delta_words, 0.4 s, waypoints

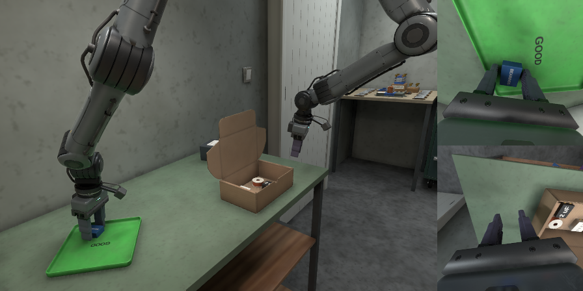R 279 380 986, -13 98 13, -44 6 -90, 34. L -394 463 664, -14 99 3, -22 0 -98, 49. Base. Camera 483, -2 32 95, 100 6 0

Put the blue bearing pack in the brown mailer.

R right 0 tipaway 0 L left 1 tipaway 0 close 5
